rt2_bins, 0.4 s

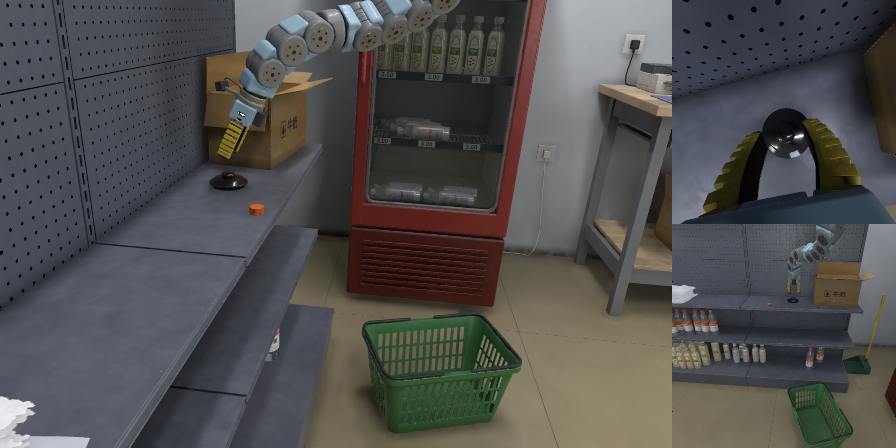R 429 -511 841, 10 -41 -90, -97 -25 0, 49. Base. Camera 1520 164 1168, -87 -31 -37, -35 94 4

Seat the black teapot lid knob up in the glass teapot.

0 131 126 114 128 128 128 122 128 128 128
